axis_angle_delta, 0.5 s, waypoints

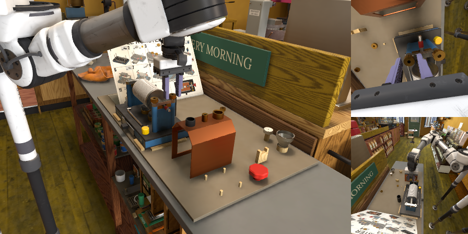R 577 162 175, 0 1 -100, -95 -30 -1, 34. Base. Camera 395 -601 494, 22 86 -46, 97 -24 2

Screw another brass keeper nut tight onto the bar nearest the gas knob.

position: 0.0 0.0 0.0; rotation: 0.00 0.00 1.00 30.7
base: 0.0 0.0 0.0
